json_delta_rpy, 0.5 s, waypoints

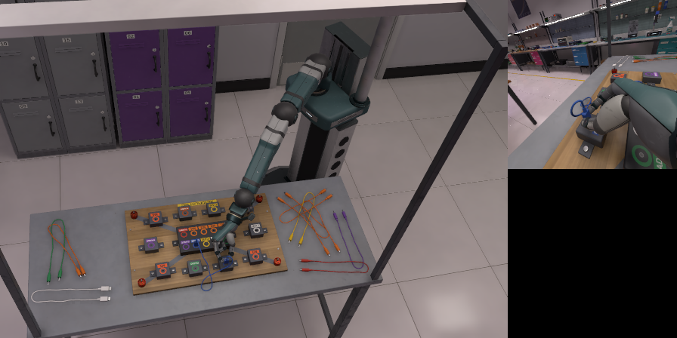R 777 449 65, 21 73 -65, 96 -26 2, 4, tips 15 33 124, 16 60 125, 7 45 62. Base. Camera 1409 1263 1846, -42 -48 -77, -83 55 10

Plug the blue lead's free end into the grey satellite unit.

{"arm": {"position": {"x": -2.5, "y": -2.5, "z": -3.2}, "rotation": {"roll": 0.0, "pitch": -0.1, "yaw": 0.0}, "grip": 0.00, "thumb": {"thumb_x": -0.9, "thumb_y": 19.9, "thumb_z": -7.0}, "index": {"index_x": 2.7, "index_y": -17.2, "index_z": -6.9}, "middle": {"middle_x": -0.1, "middle_y": 0.1, "middle_z": 0.0}}, "base": {"forward": 0.1, "left": 0.0, "turn_left": 0.0}}
